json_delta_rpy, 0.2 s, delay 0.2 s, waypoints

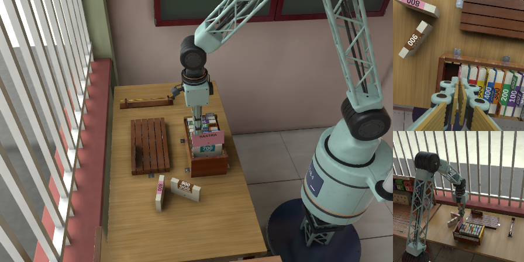R 636 -99 226, -7 0 -100, 0 -100 0, 1. Base. Camera 798 876 1156, -12 -71 -69, -99 14 2

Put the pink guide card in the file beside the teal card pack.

{"arm": {"position": {"x": -1.1, "y": -4.8, "z": -20.1}, "rotation": {"roll": -0.1, "pitch": 0.0, "yaw": 0.0}}, "base": {"forward": 0.1, "left": -0.3, "turn_left": 0.0}}
